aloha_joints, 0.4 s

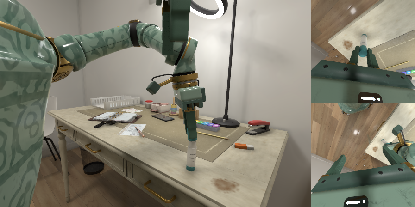R joints 137 7 -84 88 -103 123 -137, 438 29 307, 0 0 -100, 0 100 0, 110. L joints -43 141 56 117 118 -76 93, 513 176 109, 16 -1 -99, -1 100 -1, 23. Torso joints 179. Camera 405 -229 254, 3 99 -17, 100 -3 1
[-0.744, 2.467, 0.976, 2.041, 2.063, -1.326, 1.632, 0.21, 2.383, 0.121, -1.473, 1.543, -1.791, 2.149, -2.397, 1.00, 0.179]

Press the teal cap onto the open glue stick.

[-0.780, 2.517, 0.978, 1.883, 2.305, -1.408, 1.484, 0.09, 2.383, 0.121, -1.472, 1.543, -1.791, 2.149, -2.396, 1.00, 0.179]
